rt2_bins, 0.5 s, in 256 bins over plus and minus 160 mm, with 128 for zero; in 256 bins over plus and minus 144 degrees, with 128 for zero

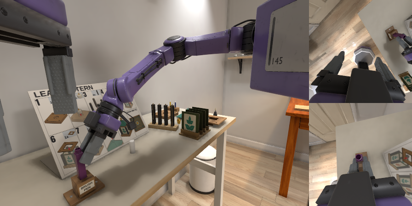R 630 -44 98, 45 46 -76, 71 -70 -1, 17. L 560 176 277, 0 0 -100, 0 -100 0, 94. Base. Camera 442 328 319, -1 -98 -22, -100 2 -5

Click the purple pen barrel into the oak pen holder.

0 128 128 108 128 128 128 254 128 128 128 128 128 128 0 128 128 128
